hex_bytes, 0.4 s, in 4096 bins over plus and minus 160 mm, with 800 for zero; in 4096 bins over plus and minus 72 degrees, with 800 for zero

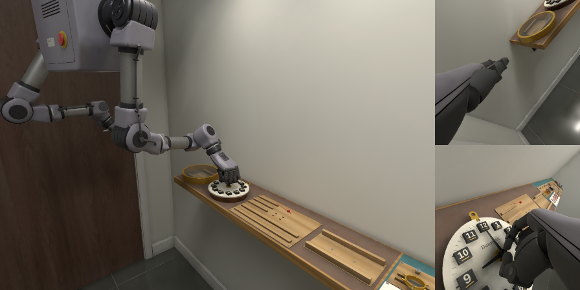R 45 423 904, 0 100 0, 83 0 -56, 0, tips 16 37 108, 22 54 109, 5 44 74, -11 40 66, -27 38 60. L -481 358 1184, 0 100 0, -95 1 -32, 29, tips 56 -104 75, 30 -143 96, 5 -153 102, -20 -145 97, -44 -123 85. Base. Camera 466, 0 28 96, 100 0 0

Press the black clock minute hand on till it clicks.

800800818800800800FFF8058327F37FE7E27EF8007FE7E88028037E18018027E2800800800800800800B31800800800800800800800800800800800800800800800800800800
